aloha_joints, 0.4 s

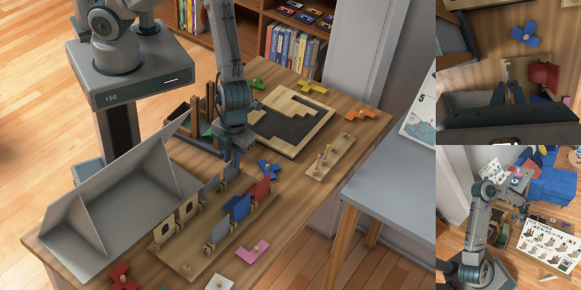R joints -43 46 -37 100 37 46 54, 566 145 89, 1 0 -100, 92 40 0, 19. Torso joints 543. Base. Camera 1383 -311 1079, -63 32 -71, 44 90 1
[-0.744, 0.810, -0.647, 1.752, 0.646, 0.798, 0.939, 0.18, 0.543, 0.000, 0.000, 0.000]

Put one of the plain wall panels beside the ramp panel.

[-0.756, 0.784, -0.664, 1.751, 0.626, 0.823, 0.953, 0.00, 0.543, 0.000, 0.000, 0.000]
